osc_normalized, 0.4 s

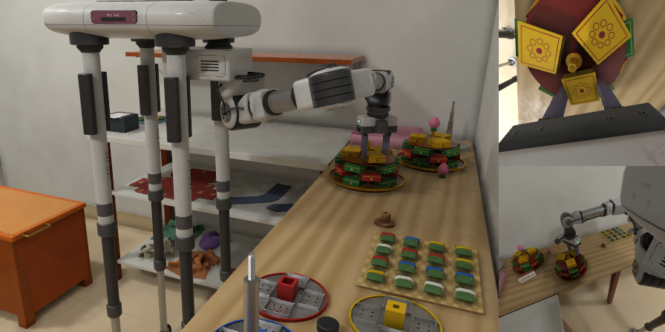R 618 151 103, 0 0 -100, 91 42 1, 53. Base. Camera 654 -1218 479, -29 91 -30, 95 31 1

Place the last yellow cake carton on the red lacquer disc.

[-0.002, 0.000, -0.026, 0.000, 0.000, 0.000, -0.28, 0.000, 0.000, 0.000]
